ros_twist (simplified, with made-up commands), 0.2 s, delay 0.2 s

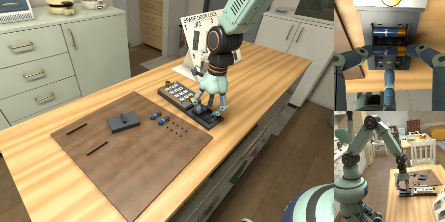R 399 -138 46, 0 0 -100, -56 -83 0, 49, tips 0 -35 147, 31 19 147, -23 14 145. Base. Camera 144 361 467, 52 -57 -63, -71 -70 4

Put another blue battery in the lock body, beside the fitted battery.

twist: {linear: {x: 0.001, y: 0.000, z: -0.011}, angular: {x: 0.00, y: 0.00, z: 0.00}}
gripper: {position: 0.034}
thumb: {thumb_x: 0.000, thumb_y: 0.000, thumb_z: 0.000}
index: {index_x: 0.000, index_y: 0.000, index_z: 0.000}
middle: {middle_x: 0.000, middle_y: 0.000, middle_z: 0.000}
cmd_vel: {linear: {x: 0.000, y: 0.000}, angular: {z: 0.00}}
